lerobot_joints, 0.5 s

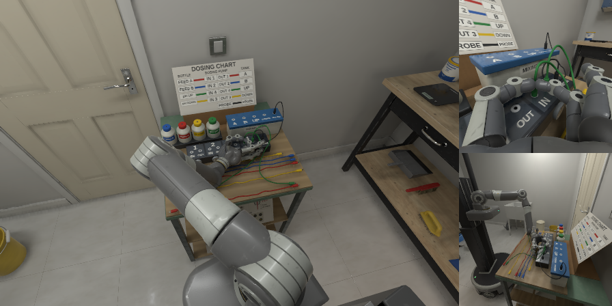R joints -22 84 -31 98 98 -71 116, 650 -300 854, 46 -89 0, -89 -46 0, 0, tips 0 -12 159, 30 95 176, 0 9 161, -30 94 176. Torso joints 800. Base. Head -28 50. Camera 7 121 1665, 57 -30 -77, -46 -89 0
{"j1.pos": -21.6, "j2.pos": 83.9, "j3.pos": -30.5, "j4.pos": 97.8, "j5.pos": 98.3, "j6.pos": -70.9, "j7.pos": 116.0, "grip.pos": 0, "thumb_x.pos": 0.0, "thumb_y.pos": -12.1, "thumb_z.pos": 158.9, "index_x.pos": 30.3, "index_y.pos": 95.2, "index_z.pos": 176.0, "middle_x.pos": 0.0, "middle_y.pos": 8.7, "middle_z.pos": 161.3, "ring_x.pos": -30.3, "ring_y.pos": 94.3, "ring_z.pos": 176.3, "t1.pos": 800.3, "forward.pos": 0.0, "left.pos": 0.0, "turn_left.pos": 0.0, "pan.pos": -27.5, "tilt.pos": 50.3}

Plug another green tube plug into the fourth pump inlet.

{"j1.pos": -21.8, "j2.pos": 83.5, "j3.pos": -30.2, "j4.pos": 98.3, "j5.pos": 98.0, "j6.pos": -70.5, "j7.pos": 115.9, "grip.pos": 0, "thumb_x.pos": 0.0, "thumb_y.pos": 4.9, "thumb_z.pos": 146.9, "index_x.pos": 30.3, "index_y.pos": 94.9, "index_z.pos": 176.1, "middle_x.pos": 0.0, "middle_y.pos": -17.3, "middle_z.pos": 142.3, "ring_x.pos": -30.3, "ring_y.pos": 94.0, "ring_z.pos": 176.4, "t1.pos": 799.7, "forward.pos": 0.0, "left.pos": 0.0, "turn_left.pos": 0.0, "pan.pos": -27.5, "tilt.pos": 50.3}
